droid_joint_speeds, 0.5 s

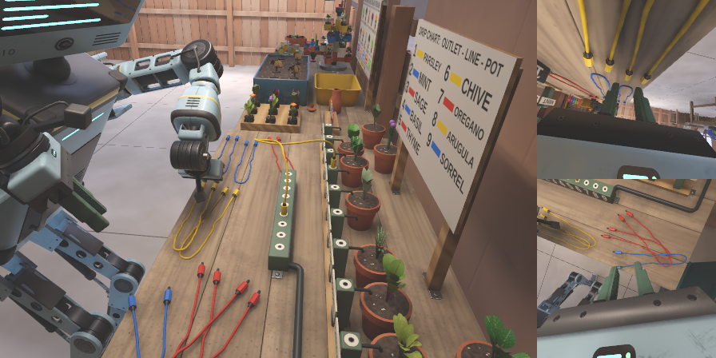R joints 126 84 -57 128 108 -93 14, 403 -344 1066, 39 25 -89, 55 -83 1, 27. L joints 139 5 -121 103 101 -103 -1, 433 137 853, 2 71 -71, -100 3 -1, 27. Torso joints 339. Base. Camera 691 -724 1370, -9 86 -50, 99 11 2

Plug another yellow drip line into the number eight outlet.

[0.00, 0.00, 0.00, 0.00, 0.00, 0.00, 0.00, 0.75, -0.11, 0.06, -0.10, 0.03, -0.13, 0.08, 0.04, 0.76, 0.000, 0.000, 0.000, 0.000]
